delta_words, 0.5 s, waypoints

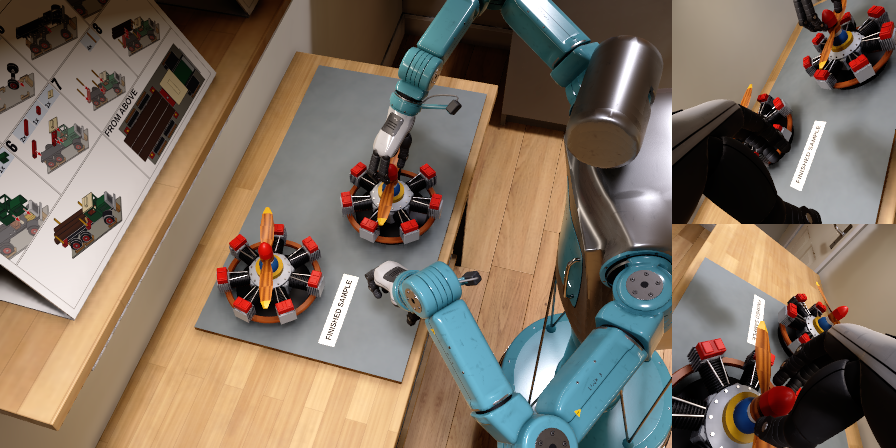R 26 1260 1053, 0 100 0, -68 0 -73, 35, tips 15 22 125, 21 72 126, 4 72 126. L 19 1212 707, 0 100 0, 60 0 -80, 63, tips 15 -8 124, 21 -86 125, 4 -86 126. Base. Camera 1427, -6 81 59, 100 7 0

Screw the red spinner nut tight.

R left 3 down 2 away 3 ccw 57 open 1t500500500i500500500m500500500 L down 1 tipaway 0 open 1t500500500i500500500m500500500 B500500500
